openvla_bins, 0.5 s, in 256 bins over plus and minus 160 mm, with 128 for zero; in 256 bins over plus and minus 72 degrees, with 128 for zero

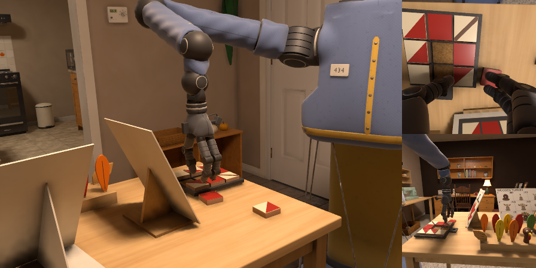R -2 110 1106, 5 97 22, 54 16 -83, 64, tips 0 -43 176, 15 43 178, -15 43 177. Camera 435, -4 -97 -23

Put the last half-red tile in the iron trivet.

193 131 69 128 128 128 108 128 128 128 128 128 128 128 128 128
